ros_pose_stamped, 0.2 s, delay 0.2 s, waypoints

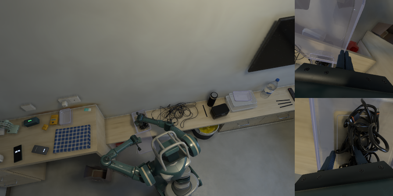R 595 0 26, 16 4 -99, 2 -100 -4, 54. L 375 146 192, 14 -4 -99, 24 97 0, 1. Base. Camera -224 236 1998, 46 -21 -86, -51 -86 -7
right_pose: {position: {x: 0.5953, y: -0.0003, z: 0.0265}, orientation: {x: -0.996, y: -0.010, z: -0.083, w: 0.019}}
right_gripper: {position: 0.0544}
left_pose: {position: {x: 0.3748, y: 0.1461, z: 0.1920}, orientation: {x: 0.123, y: 0.990, z: -0.010, w: 0.074}}
left_gripper: {position: 0.0013}
base: {forward: 0.0000, left: 0.0000, turn_left: 0.000}

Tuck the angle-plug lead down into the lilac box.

right_pose: {position: {x: 0.5980, y: 0.0019, z: 0.0264}, orientation: {x: -0.996, y: -0.010, z: -0.082, w: 0.021}}
right_gripper: {position: 0.0463}
left_pose: {position: {x: 0.3749, y: 0.1461, z: 0.1921}, orientation: {x: 0.122, y: 0.989, z: -0.011, w: 0.078}}
left_gripper: {position: 0.0003}
base: {forward: -0.0007, left: 0.0000, turn_left: 0.000}
